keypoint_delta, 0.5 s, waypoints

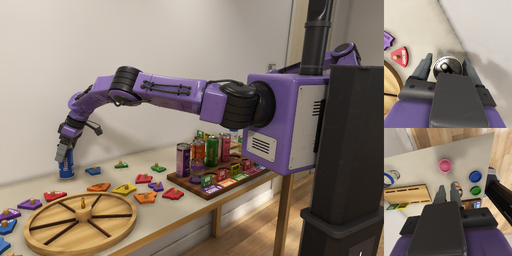R 411 294 1391, 1 100 0, 69 0 -72, 15. L -471 371 984, -37 93 -1, -4 0 100, 75. Base. Camera 466, 1 25 97, 100 -4 0

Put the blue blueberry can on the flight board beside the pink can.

R500500500 L500514500499500500499501500
